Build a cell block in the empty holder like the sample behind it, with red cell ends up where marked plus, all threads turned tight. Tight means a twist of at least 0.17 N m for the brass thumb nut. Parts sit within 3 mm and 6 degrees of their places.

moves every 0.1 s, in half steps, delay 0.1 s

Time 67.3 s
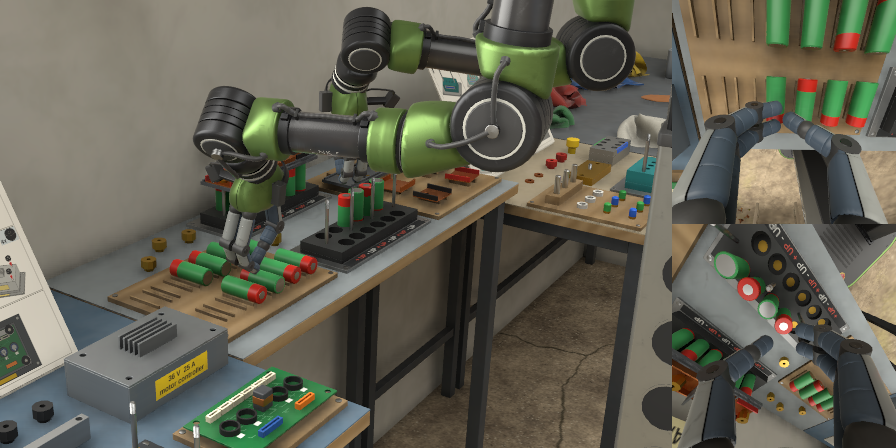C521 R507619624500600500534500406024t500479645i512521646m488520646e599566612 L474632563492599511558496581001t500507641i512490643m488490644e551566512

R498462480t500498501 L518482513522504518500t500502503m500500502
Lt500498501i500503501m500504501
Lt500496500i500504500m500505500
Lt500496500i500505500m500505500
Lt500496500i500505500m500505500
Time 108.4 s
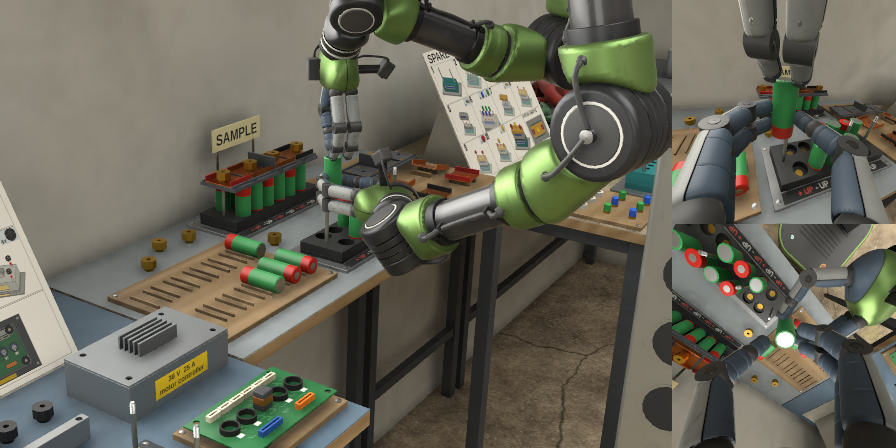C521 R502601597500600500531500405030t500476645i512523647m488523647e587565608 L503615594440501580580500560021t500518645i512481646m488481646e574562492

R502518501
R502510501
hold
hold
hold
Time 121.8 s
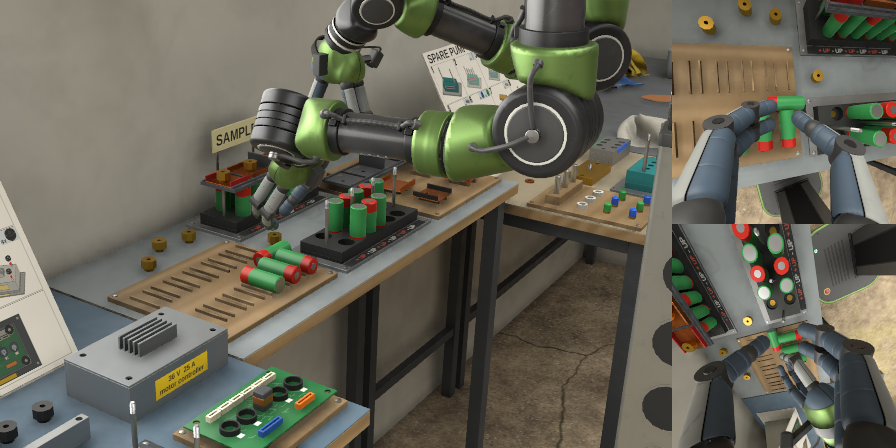C521 R502599605499600500571501430031t500476645i512523647m488523647e596566611 L481624584473587542567486572018t500518645i512483647m488483647e560566507

L487522442453486466500t500505500i500495500m500495500
L489524443452486467500m500496500
L490526449455488469500
L493530458464490475500
L496532469473492483500
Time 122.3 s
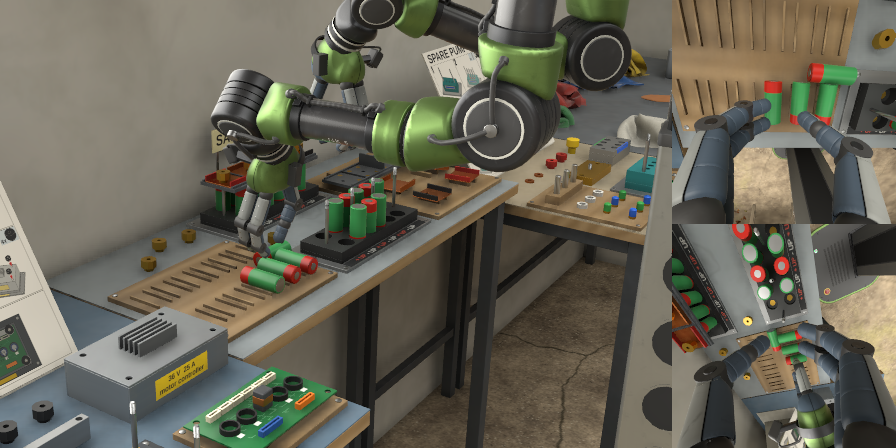C521 R502599605499600500571501430031t500476645i512523647m488523647e596566611 L479629572494599510558496581030t500524645i512478647m488477647e550566513

L497530482483496489500
L501524491
L501514498
hold
hold
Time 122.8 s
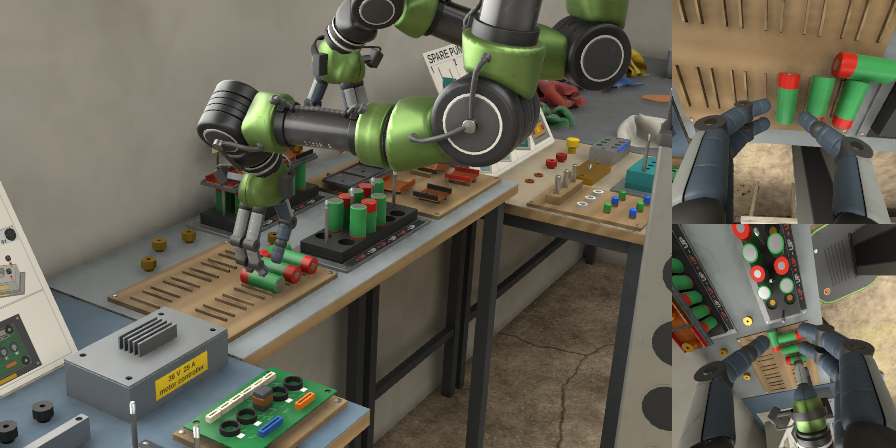C521 R502599605499600500571501430031t500476645i512523647m488523647e596566611 L478635568500600500556500583030t500524645i512477647m488477647e545566515

hold
L502502501502498501500
L502506504
L502516504
L503524502
L502530501
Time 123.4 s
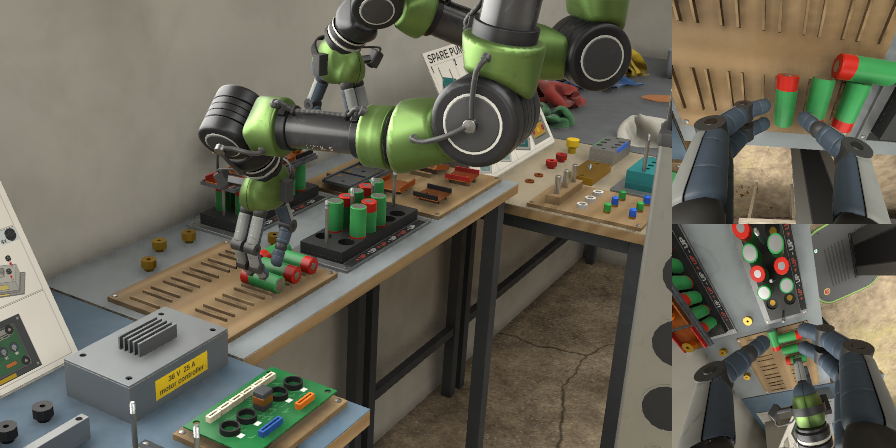C521 R502599605499600500571501430031t500476645i512523647m488523647e596566611 L478637569500600500555500583030t500524645i512477647m488477647e545566515

L503530499
L500520500
hold
L503504499
Lt500498501i500504500m500504500
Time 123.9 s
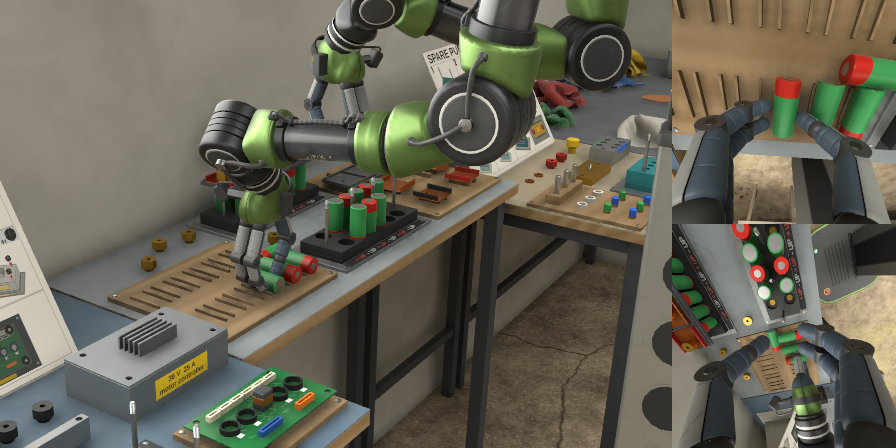C521 R502599604499600500571501430031t500476645i512523647m488523647e596566611 L478641569500600501555500583028t500522645i512477647m488477647e543566516

Lt500497501i500505500m500505500
L503502502t500496501i500505500m500505500
Lt500499500i500501500m500501500
Lt500496498i500504498m500504498
Lt500491496i500508497m500508497
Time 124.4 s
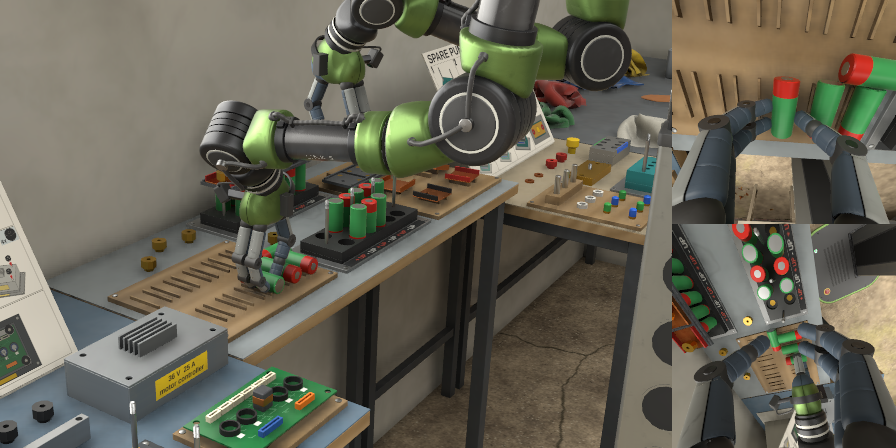C521 R502599605499600500571501430031t500476645i512523647m488523647e596566611 L478641569500600501555500583023t500519646i512480647m488480647e544566516

Lt500488495i500511496m500511496
hold
hold
R502496494500494500500 L501488498
R502494485500488500500 L503476499
R502492471500478500500 L503458502507502507500
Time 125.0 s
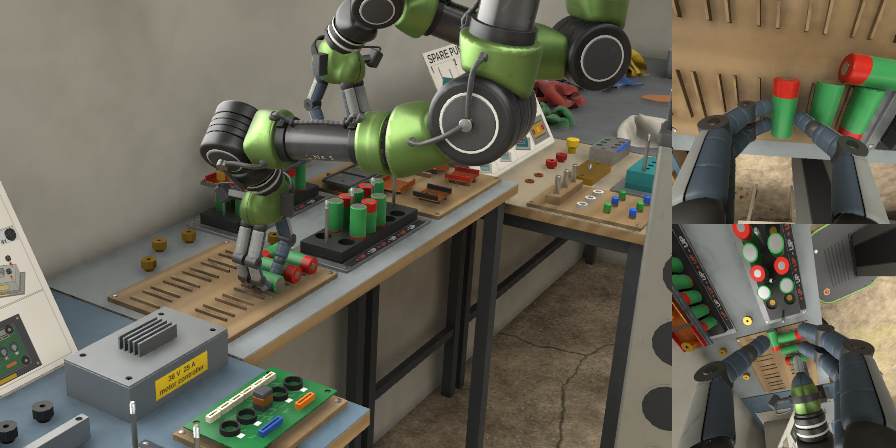C521 R502599604499600500573501431031t500476645i512523647m488523647e596566611 L478641569500600500555500583021t500518645i512481646m488481646e544566516

R502492459500470500500 L507446507516504512500
R502492459501470498500 L516444512531508522500
R503494466501474498500 L523448517542510531500
R501496479 L528454520549512538500
L531456522551512542500
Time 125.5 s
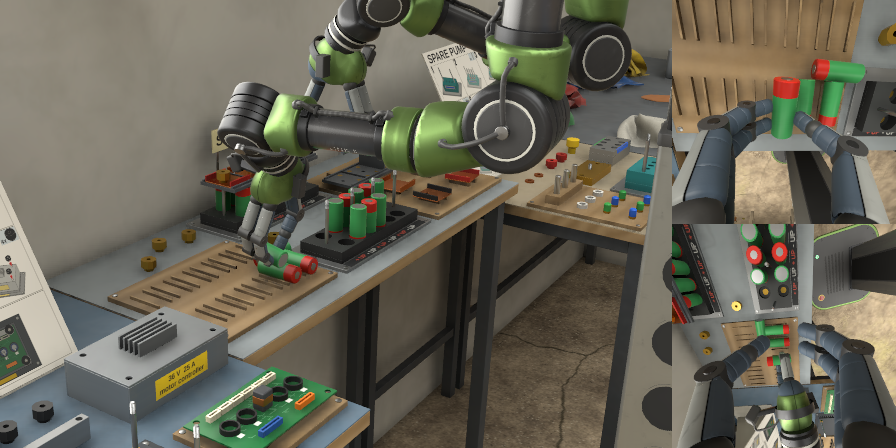C521 R502598597500600501584500446031t500476645i512523647m488523647e596566611 L480631572487597519560493580021t500518645i512481646m488481646e552566511

L534458524552512545500
L536458525553512548500
L538460529553510550500
L542464534554510553500
L547472537551508554500
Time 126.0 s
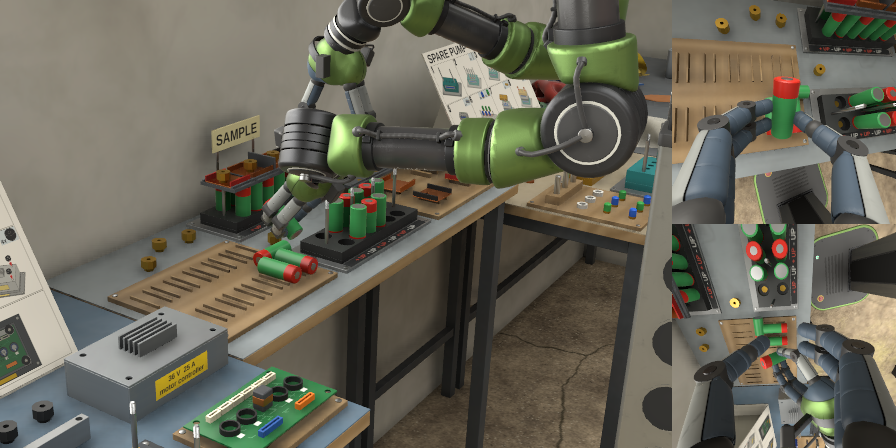C521 R502598596500600500585500447031t500476645i512523647m488523647e596566611 L487622578461574554570486570021t500518645i512481646m488481646e572564503

L551480539551508554500
L553486540548508554500
L555490544547508556500
L554488546545506557500
L553488543542504553500
